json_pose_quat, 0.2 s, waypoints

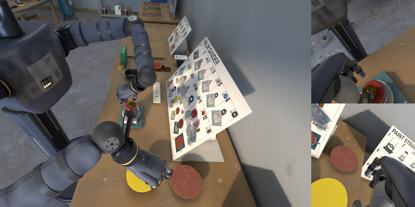R 602 -239 153, 0 0 -100, 100 0 0, 38, tips 15 11 114, 15 84 115, 6 43 74, -10 40 66, -21 39 59. L 409 99 124, 0 24 -97, 100 7 2, 22, tips 15 -21 125, 15 -73 126, 7 -43 74, -10 -40 65, -22 -39 59. Base. Camera 624 -430 656, -10 70 -70, 98 20 6
{"right": {"position": [0.602, -0.239, 0.153], "rotation": [0.002, -0.707, -0.707, 0.000], "gripper": 0.038, "thumb": [0.015, 0.011, 0.114], "index": [0.015, 0.084, 0.115], "middle": [0.006, 0.043, 0.074], "ring": [-0.010, 0.040, 0.066], "little": [-0.021, 0.039, 0.059]}, "left": {"position": [0.409, 0.099, 0.124], "rotation": [0.082, -0.675, -0.728, -0.090], "gripper": 0.022, "thumb": [0.015, -0.021, 0.125], "index": [0.015, -0.073, 0.126], "middle": [0.007, -0.043, 0.074], "ring": [-0.010, -0.040, 0.065], "little": [-0.022, -0.039, 0.059]}, "base": [0.000, 0.000, 0.000]}

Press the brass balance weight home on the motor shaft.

{"right": {"rotation": [0.001, -0.707, -0.707, 0.000], "index": [0.015, 0.083, 0.115], "middle": [0.006, 0.044, 0.073]}, "left": {"position": [0.395, 0.100, 0.122], "rotation": [0.036, -0.679, -0.732, -0.038]}}
